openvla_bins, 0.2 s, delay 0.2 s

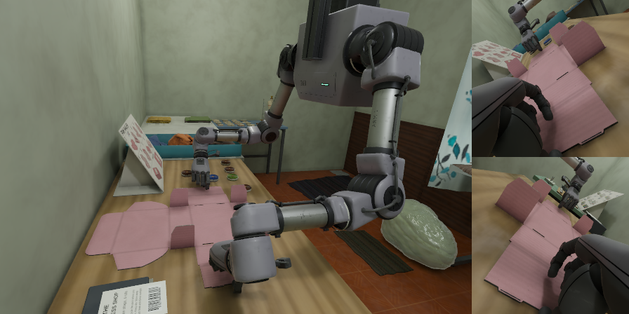R -137 140 1078, -3 99 10, 17 10 -98, 24, tips 15 18 110, 23 70 109, 5 44 74, -11 40 66, -27 38 60. L -12 295 619, -12 86 49, 31 50 -81, 24, tips 15 -18 110, 23 -71 110, 5 -44 75, -11 -40 66, -27 -38 60. Base. Camera 1256, 6 -95 -31

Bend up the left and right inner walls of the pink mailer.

131 116 119 112 126 125 34 129 130 127 128 128 128 128 128 128 128 128 128 128 128 128 127 113 129 143 127 134 33 129 126 127 128 128 128 128 128 128 128 128 128 128 128 128 128 128 128
